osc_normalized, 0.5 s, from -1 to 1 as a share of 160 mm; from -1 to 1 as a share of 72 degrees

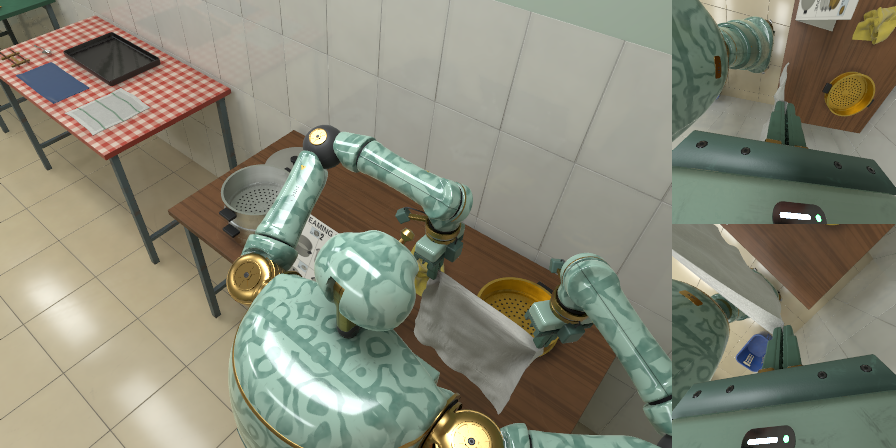R 331 -227 578, 0 10 -99, 82 -57 -6, 2. L 328 26 580, -1 -1 -100, 100 0 -1, 2. Base. Camera -326 -305 1462, 50 48 -72, 68 -73 -1

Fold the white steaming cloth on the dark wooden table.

[0.007, 0.000, -0.339, 0.000, 0.000, 0.000, 0.92, 0.008, -0.001, -0.335, 0.000, 0.000, 0.000, 0.99, 0.000, 0.000, 0.000]
